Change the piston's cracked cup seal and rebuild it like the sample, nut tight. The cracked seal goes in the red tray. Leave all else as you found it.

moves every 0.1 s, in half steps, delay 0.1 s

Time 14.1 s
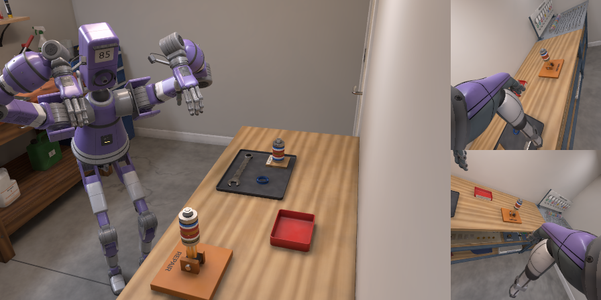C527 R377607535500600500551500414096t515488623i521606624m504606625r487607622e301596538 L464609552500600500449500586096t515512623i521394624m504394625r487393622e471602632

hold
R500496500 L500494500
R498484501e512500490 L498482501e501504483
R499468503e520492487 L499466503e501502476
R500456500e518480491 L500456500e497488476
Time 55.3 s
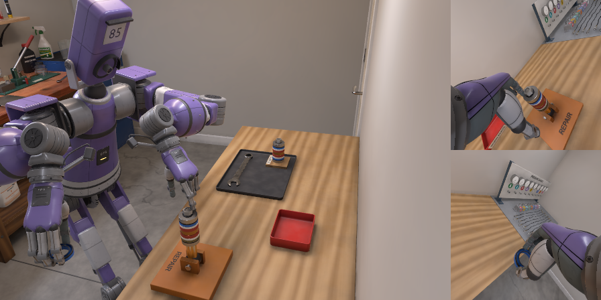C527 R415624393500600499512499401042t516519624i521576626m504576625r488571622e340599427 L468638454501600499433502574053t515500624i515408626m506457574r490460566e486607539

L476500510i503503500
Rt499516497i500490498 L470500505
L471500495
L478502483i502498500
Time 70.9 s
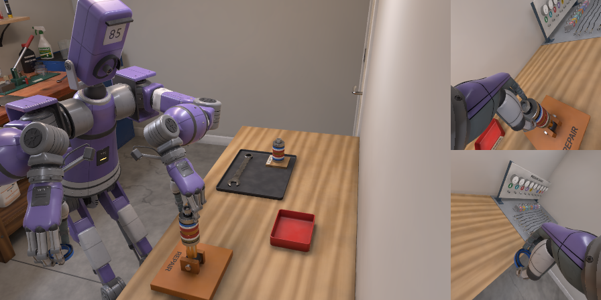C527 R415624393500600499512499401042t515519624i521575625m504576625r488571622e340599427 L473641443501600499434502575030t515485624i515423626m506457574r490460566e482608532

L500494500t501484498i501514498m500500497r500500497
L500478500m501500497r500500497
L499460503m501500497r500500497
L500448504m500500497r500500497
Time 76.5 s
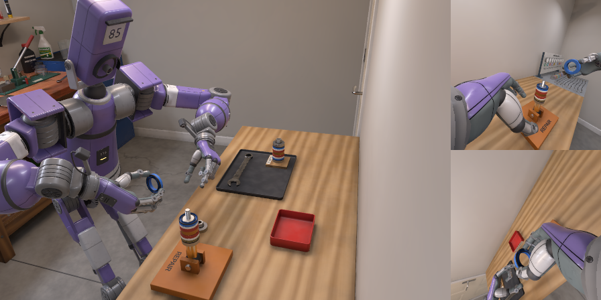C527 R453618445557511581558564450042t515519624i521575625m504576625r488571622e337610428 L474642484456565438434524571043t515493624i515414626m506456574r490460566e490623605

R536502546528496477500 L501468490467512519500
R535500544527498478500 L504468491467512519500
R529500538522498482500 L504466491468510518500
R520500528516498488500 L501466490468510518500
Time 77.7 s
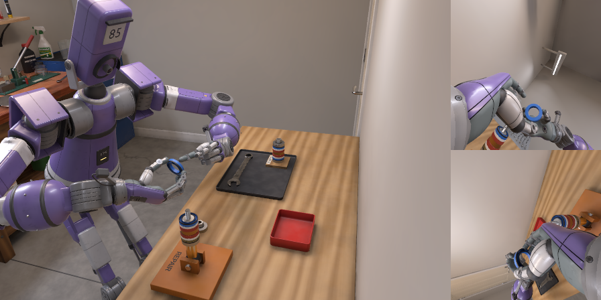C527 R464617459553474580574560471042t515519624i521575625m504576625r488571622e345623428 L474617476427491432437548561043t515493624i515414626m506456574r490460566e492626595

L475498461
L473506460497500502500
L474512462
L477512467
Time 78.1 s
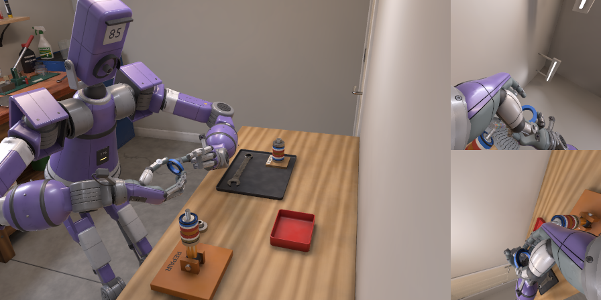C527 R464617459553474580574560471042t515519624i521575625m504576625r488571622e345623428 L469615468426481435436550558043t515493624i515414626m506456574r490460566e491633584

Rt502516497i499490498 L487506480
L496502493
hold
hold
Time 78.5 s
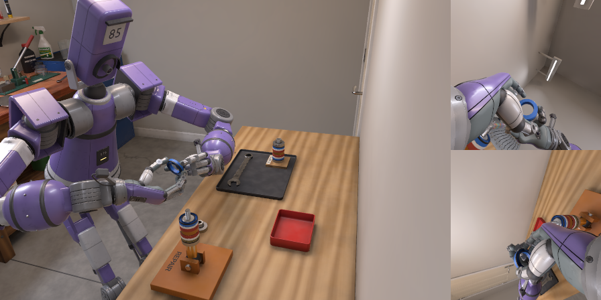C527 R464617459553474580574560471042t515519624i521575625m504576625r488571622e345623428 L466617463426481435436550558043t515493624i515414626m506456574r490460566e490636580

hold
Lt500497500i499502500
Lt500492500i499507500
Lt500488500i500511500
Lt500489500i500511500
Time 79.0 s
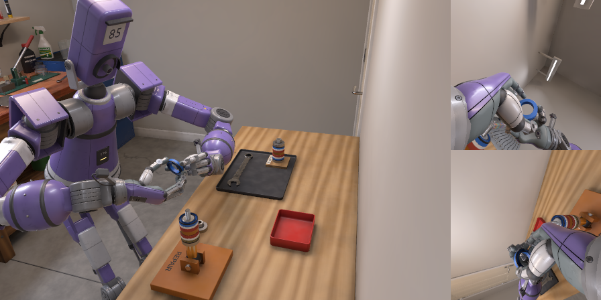C527 R464617459553474580574560471042t515519624i521575625m504576625r488571622e345623428 L466617463426481435436550558038t515490624i515417626m506456574r490460566e490636580

Lt500491500i500512500
Lt500501500i500503499
Lt501496499i501507498m500500499r500500498
Lt501492499i502510498m500500497r500500497
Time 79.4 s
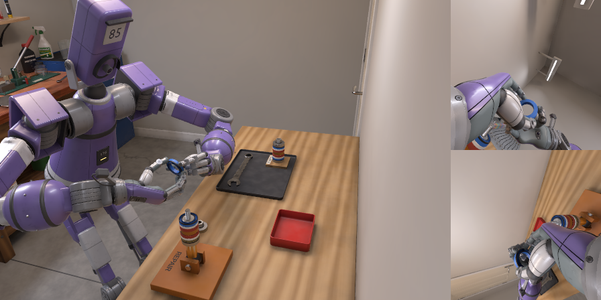C527 R464617459553474581574560471042t515519624i520575625m504576625r488571622e345623428 L466617463426481435436550558029t515484625i514424626m506456574r490460566e490636580

Lt501491499
Lt501490499i501511499m500500497r500500497
Lm500500497r500500497
Lm500500497
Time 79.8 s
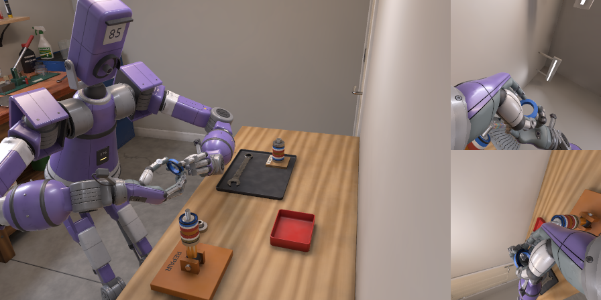C527 R464617459553474581574560471042t515519624i520575625m504576625r488571622e345623428 L466617463426481435436550558028t515483625i515424626m506456570r490459562e490636580

Lm500500497r500499497
Rt501512498i500493499m501495499
Rt500504500i500497500m500498500 Lm500500497r500499497
Rt500499500i500501500m500501500r500501500
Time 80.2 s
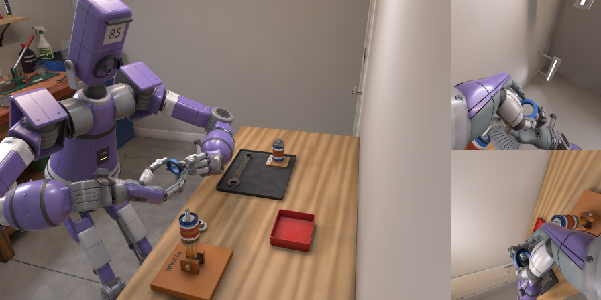C527 R464617459553474581574560471043t515518624i521575625m504576625r488571622e345623428 L466617463426481435436550558028t515483625i515424626m507456567r490459559e490636580

Rt500499500i500501500r500502500 Lm500500497r500499498
Rt500499500i500502500m500502500r500503500
Rt500498500i500502500m500503500r500503500
Rt500494500i500506500m500506500r500507500
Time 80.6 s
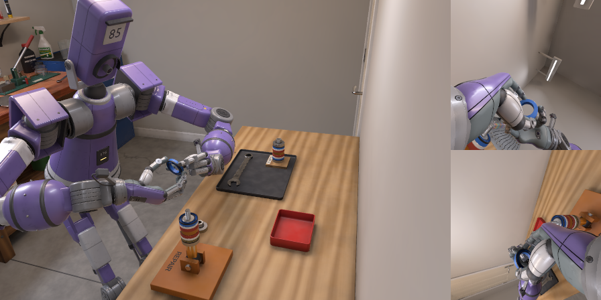C527 R464617459553474580574560471047t515516625i521577625m504578626r488573622e345623428 L466617463426481435436550558028t515483625i515425626m507456563r490457556e490636580

Rt500490500i500510500m500509500r500515500
Ri500508500
Rr500507500
Rt500499500
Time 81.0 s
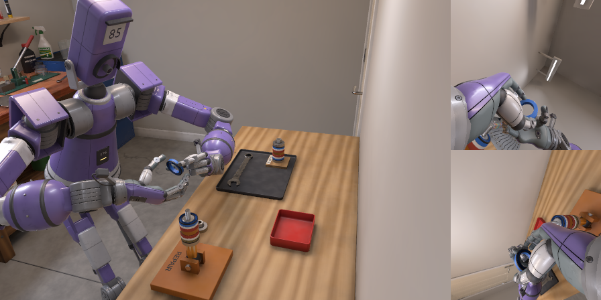C527 R464617459553474580574560471065t515507625i521587625m504587626r488587622e345623428 L466617463426481435436550558028t515483625i515425626m507456563r490457556e490636580

hold
R498502497 L502500503
R485508476 L517494523
R471514454497500502500 L532490544502500499500
R470514448487498506500 L542504547514496496500
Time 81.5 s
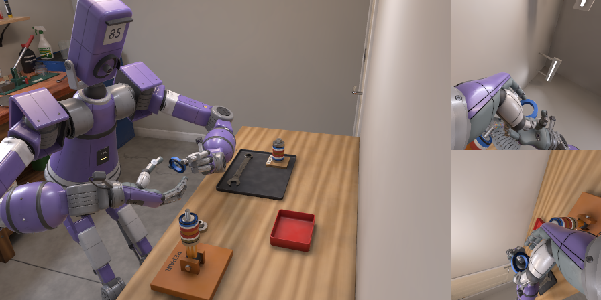C527 R461618455553474581574561471066t515506625i521587625m504588626r488588622e343623428 L468616466426481435436550558028t515483625i515425626m507456563r490457556e490635582

R477510453476496508500 L544526536525490494500
R488504463470494512500 L543538523530488491500
R498500475466494514500 L536546513531488490500
R504498483465494515500 L532546506534486490500
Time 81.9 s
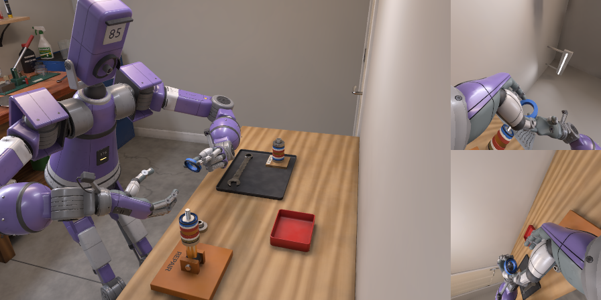C527 R457620447552493585571559462066t515506625i521587625m504588626r488588622e341620428 L477622473431497428434543562028t515483625i515425626m507456563r490457556e492628594

R506498487464494513500 L532546506534486490500
R506496491464494513500e522472491 L531544504534486490500
R507496493465494515500e525470491 L531544504534486490500
R507496493465494515500 L528544503533486489500
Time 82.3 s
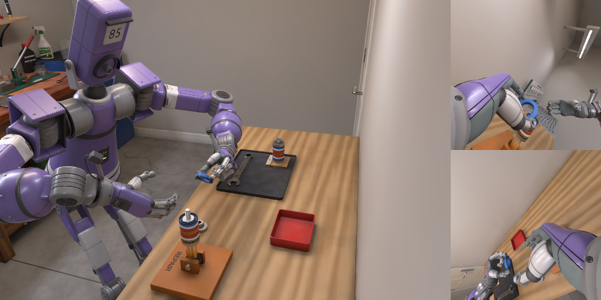C527 R458621444547522586567554449066t515506625i521587625m504588626r488588622e345615426 L484634474439521423430531564028t515483625i515425626m507456563r490457556e492624599

R507494493466494514500 L528544503533486489500
R508496495465494515500 L530544502534486490500
R508494495464494513500 L530542502534486490500
R510496496464494513500 L530542502533486489500
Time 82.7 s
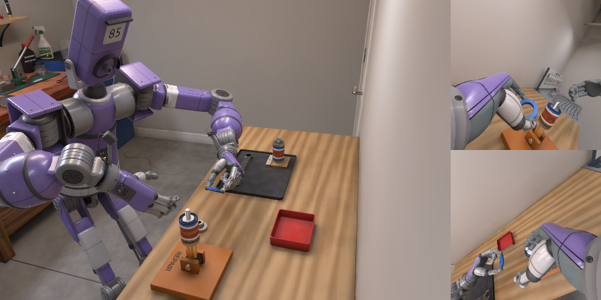C527 R460621442540548578564547439066t515506625i521587625m504588626r488588622e351610425 L491644475449544426425520563028t515483625i515425626m507456563r490457556e491623600

R510496496465494515500 L530544502533486489500
R510496496465494515500 L530544502534486490500
R511498498465492515500 L530546502534486490500
R509498499466492514500 L531546500534486490500
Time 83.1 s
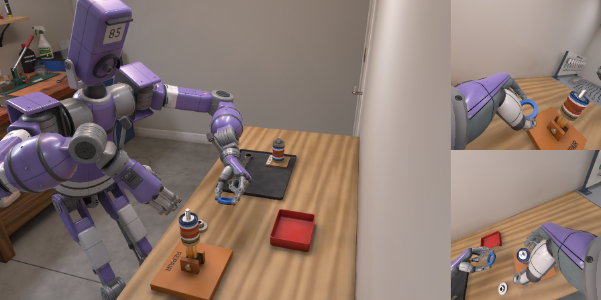C527 R461621441530571564563536431066t515506625i521587625m504588626r488588622e359605424 L498654476460565435420510559028t515483625i515425626m507456563r490457556e492623597

R508500497465494515500 L531550500534486490500
R510500496464494513500 L531558500533486489500
R509502499465494512500 L529568501530486491500
R509502499466494514500 L522582501522490493500e500518467
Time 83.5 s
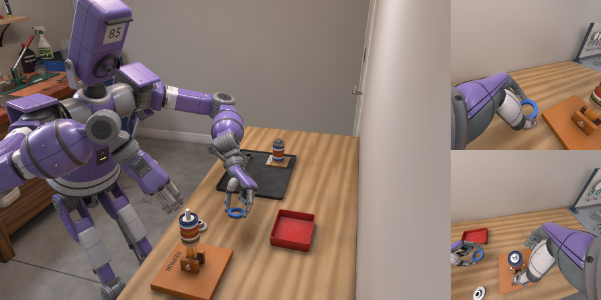C527 R463622439519588544563523426066t515506625i521587625m504588626r488588622e367600425 L505667477472582450414502552028t515483625i515425626m507456563r490457556e493624590

R509504499465494515500e535474506 L513588501514494496500
R511506498465494515500e533474508 L507574500
R511508498464494513500 L500554500
R511516498465494515500 L500540500
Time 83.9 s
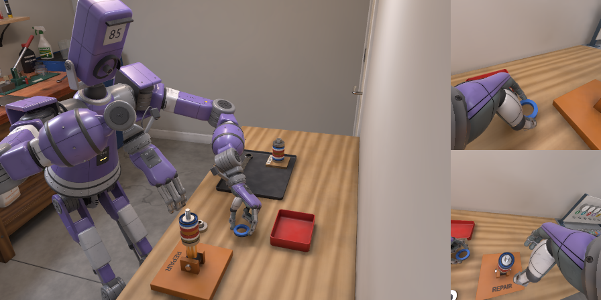C527 R465623438508598520564510424066t515506625i521587625m504588626r488588622e374595426 L508684477475586456413500548028t515483625i515425626m507456563r490457556e493629585

R509520499466494514500 L500532500
R507530500476494510500 L500518500
R504534500487496506500
R502524499494498502500
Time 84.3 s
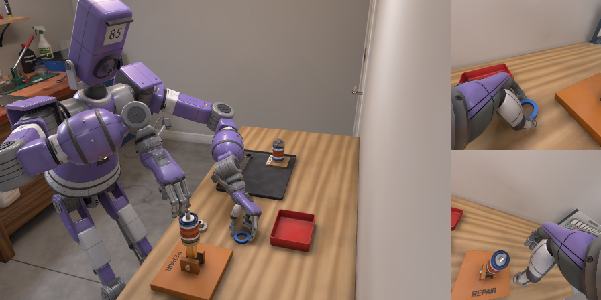C527 R466629437498600498567500426066t515506625i521587625m504588626r488588622e380594428 L508689477475586456413500548028t515483625i515425626m507456563r490457556e491633584

hold
hold
hold
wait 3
R514508515 Lt500495499i501505499m500499500
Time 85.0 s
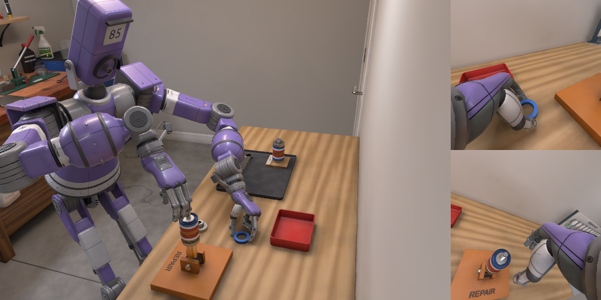C527 R466631437498600497568499426066t515506625i521587625m504588626r488588622e381595428 L508689477475586456413500548028t515483625i515425626m507456563r490457556e491633584

R528518530 Lt501500500i500501500m500500501
R536532534 Lt500501500i500499500m500501500
R531542530 Lt500501500i500498500
R516554518 Lt500502500i500498500m500500499
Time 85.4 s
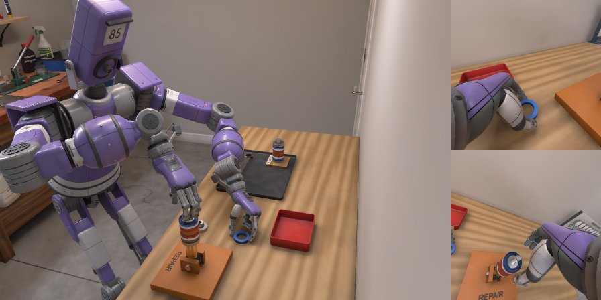C527 R472635443498600497568499426066t515506625i521587625m504588626r488588622e386596430 L508690477475586456412500548030t515485625i515423626m507456563r490457556e491633584

R504562507 L500498500t500503500i500497500
R500562500 L500482500t500507500i500492500m500500504r500501504
R500562500 L500464500m500500506r500501505
R500554500 L500450500t500503500m500499507r500501505
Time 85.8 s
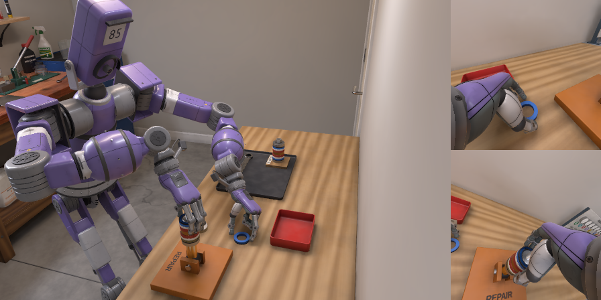C527 R473648444498600497568499426066t515506625i521587625m504588626r488588622e389602430 L508687477476586456412500548038t515490625i515417626m507457565r490458559e492632584

R500544500 L500444500m500500506r500501505
R500524500 L500450500m500500505r500501504
L500464500r500501503e506476501
L500478500
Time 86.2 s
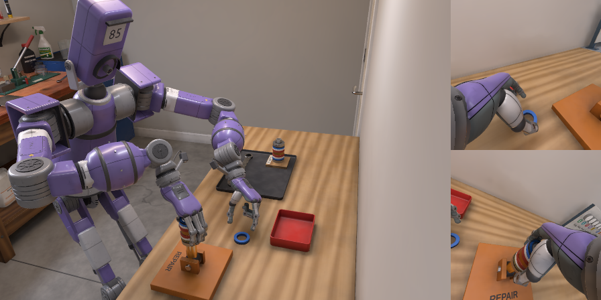C527 R473656444498600497568499426066t515506625i521587625m504588626r488588622e389606430 L508676477476586456412500548041t515492625i515414626m507456573r490460565e493628585

hold
Lm500500501r500500501
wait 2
Rt500505500i500495500m500494500r500495500
Rt500510500i500489500m500489500r500489500
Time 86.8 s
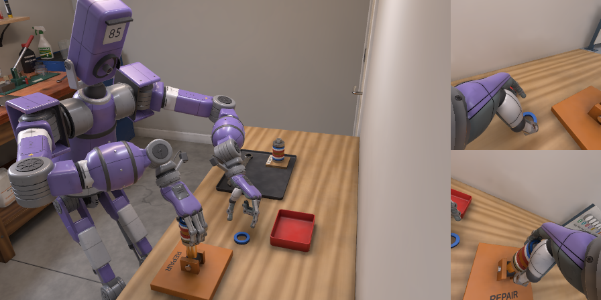C527 R473656444498600497568499426066t515506625i521587625m504588626r488588622e389606430 L508675477475586456413500548041t515492625i515414626m507456574r490460566e494625586

Rt500511500i500488500m500488500r500489500
Rt500510500i500488500m500487500r500488500
Rt500510500i500495500m500498500r500494500
Rt500502499i500498499m500499499r500495500
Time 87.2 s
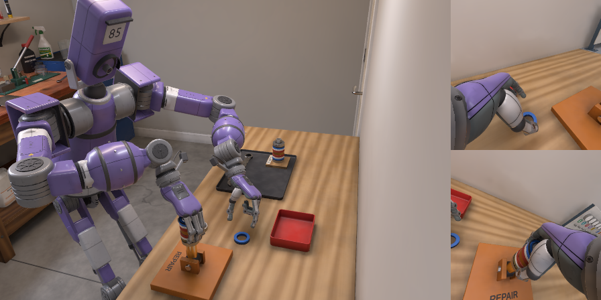C527 R473656444499600497568499426044t515517625i521575626m504576626r488575622e389606430 L508675477475586456412500548041t515492625i515414626m507456574r490460566e494625586

Rt501509498i500495499m501497498
Rt501516496i500490498m501493498
Rt501518496i500488498
Rt501519496i499487498m500491498r500499500
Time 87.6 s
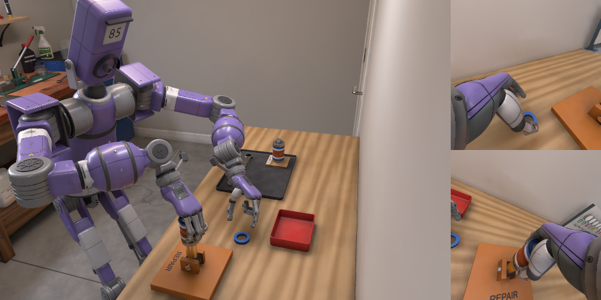C527 R473656444498600497568499426042t515518624i521575625m504576625r488570622e389606430 L508675477475586456413500548041t515492625i515414626m507456574r490460566e494625586

Rm500490498r500498500
hold
hold
R500494500
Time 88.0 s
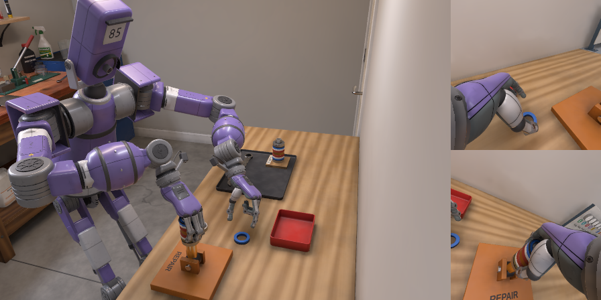C527 R473656444499600497568499426041t515519624i521574626m504575626r488568622e389606430 L508675477475586456413500548041t515492625i515414626m507456574r490460566e494625586

R500488500t500513498i500491498m500493498
R500478500
R500470500
R500458500t500516497i500490498m501493498
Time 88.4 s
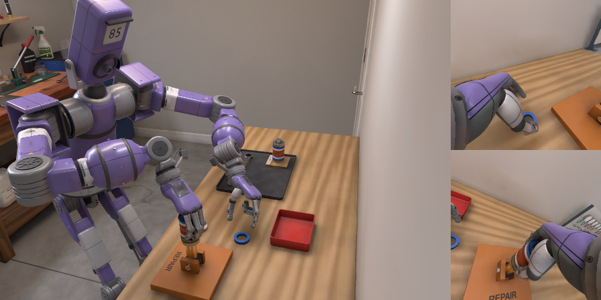C527 R473653444498600497568499426041t515518624i521574625m503575626r488568622e389605430 L508675477475586456413500548041t515492625i515414626m507456574r490460566e494625586

R500450500t500518496i499489498m501493498 L496498498
R500444500t501520496i499488498m501492498 L490484488502506499500
R500440500 L481466477501514497500
R499440498 L468446464502522496500
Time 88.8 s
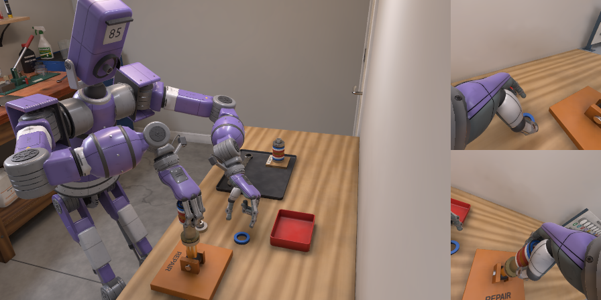C527 R473642444499600497568499426041t515518624i521574625m504575625r488568622e389600430 L506672475475587457414500551041t515492625i515414626m507456574r490460566e494625585

R496444498 L457434454503528498500
R484452486 L453428447505530497500
R470464471 L450430444504530495500e505460445
R454482458 L447448446502522496500e501468445
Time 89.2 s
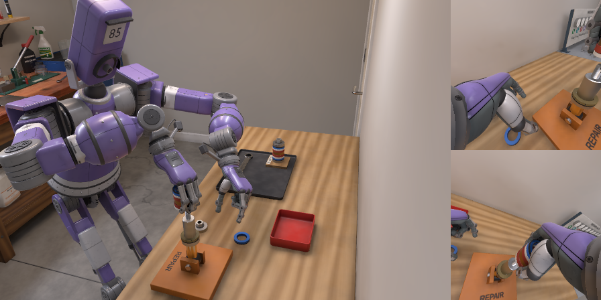C527 R471631442498600497568499426041t515518624i521573625m504575626r488568622e388595430 L497658465469589465426501567041t515492625i515414626m507456574r490460566e495619576

R444494448 L447468450502514499500
R438502442 L454488458500508500500
R434502440 L461498465
R434502440 L478502481
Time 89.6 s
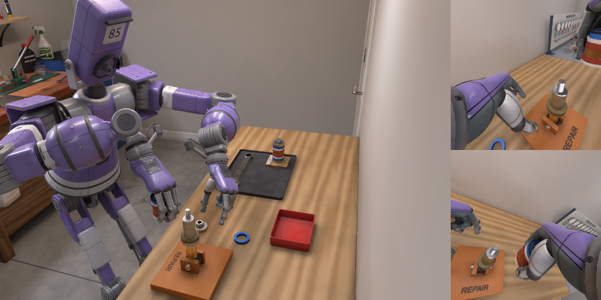C527 R459630430499600497568499426041t515518624i521573625m504575626r488568622e374595426 L487652455467589469433501575041t515492625i515414626m507456574r490460566e495614565

R434502440 L491500494
R435502442
R434502440
R437502441
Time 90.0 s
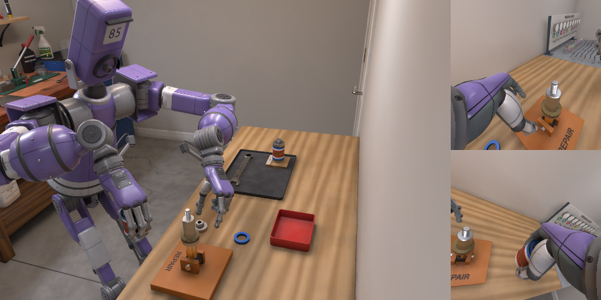C527 R447631419499600497568499426041t515518624i521573625m504575626r488568622e357598425 L485652454467589469433501574041t515492625i515414626m507456574r490460566e494615562

R439502444
R445502450
R453500456
R464500466
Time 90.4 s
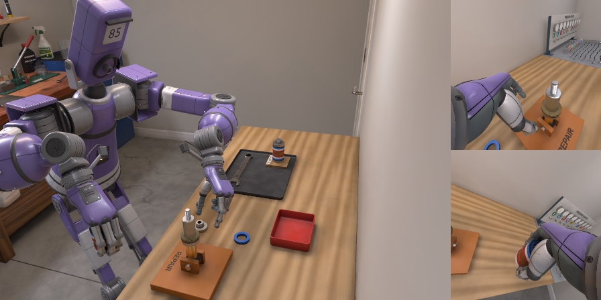C527 R432631406499600497568499426041t515518624i521573625m504575626r488568622e343600426 L485652454467589469433501574041t515492625i515414626m507456574r490460566e494615562

R469500473
R477500479
R486500485
R493500493
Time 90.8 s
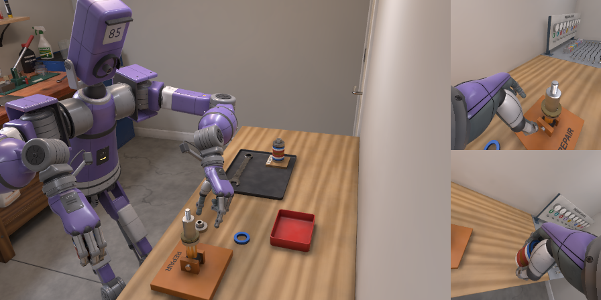C527 R426631400499600497568499426041t515518624i521573625m504575626r488568622e337600428 L485652454467589469433501574041t515492625i515414626m507456574r490460566e494615562

hold
hold
hold
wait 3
L484510486t500501500i500499500
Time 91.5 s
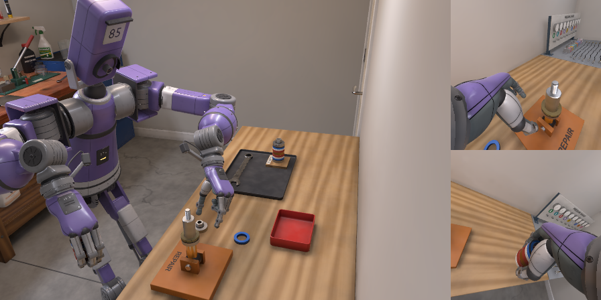C527 R426632399498600497568499426041t515518624i521573625m504575626r488568622e337600428 L485653454467589469433501574041t515492625i515414626m507456574r490460566e494615562

L469520473
L460524466
L461518468e489506464
Re500492500 L466514472
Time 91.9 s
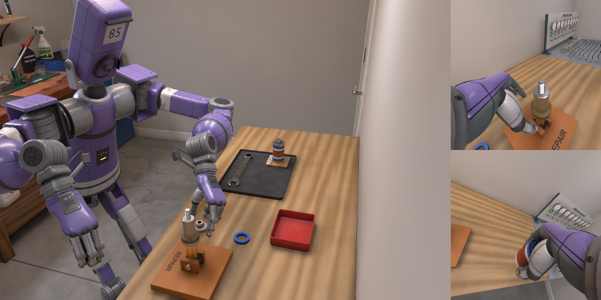C527 R426632399498600497568499426041t515518624i521573625m504575626r488568622e337600428 L478656448467589469433501574042t515492625i515414626m507456574r490460566e493617557

L472508478
L483502487500500500500
hold
hold
